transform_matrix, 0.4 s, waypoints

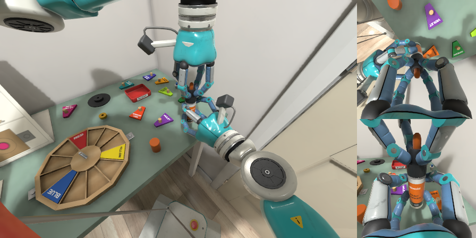R 384 93 874, 60 79 -12, 52 -50 -69, 37, tips 0 -25 122, 25 0 122, 0 25 122, -26 0 122. L 387 97 933, 0 -2 -100, 20 98 -2, 14, tips 0 15 122, 15 0 123, 0 -13 121, -15 0 122. Base. Head 23 49. Camera 148 31 1108, 61 26 -75, 39 -92 0
right matrix: 0.605 0.519 0.604 0.384 -0.356 -0.502 0.788 0.093 0.712 -0.692 -0.119 0.874; gripper: 0.037; thumb: 0.000 -0.025 0.122; index: 0.025 0.000 0.122; middle: 0.000 0.025 0.122; ring: -0.026 0.000 0.122
left matrix: -0.980 0.199 0.000 0.387 0.199 0.980 -0.023 0.097 -0.004 -0.023 -1.000 0.933; gripper: 0.014; thumb: 0.000 0.015 0.122; index: 0.015 0.000 0.123; middle: 0.000 -0.013 0.121; ring: -0.015 0.000 0.122
base: 0.000 0.000 0.000
head: 0.400 0.850

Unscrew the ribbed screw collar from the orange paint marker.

right matrix: 0.604 0.518 0.605 0.385 -0.356 -0.503 0.787 0.092 0.713 -0.691 -0.119 0.874; gripper: 0.022; thumb: 0.000 -0.005 0.112; index: -0.008 0.004 0.102; middle: 0.003 -0.008 0.101; ring: 0.005 0.004 0.104
left matrix: -0.980 0.199 -0.001 0.388 0.199 0.980 -0.020 0.097 -0.003 -0.019 -1.000 0.933; gripper: 0.017; thumb: 0.000 0.017 0.122; index: 0.017 0.000 0.123; middle: 0.000 -0.015 0.121; ring: -0.017 0.000 0.122
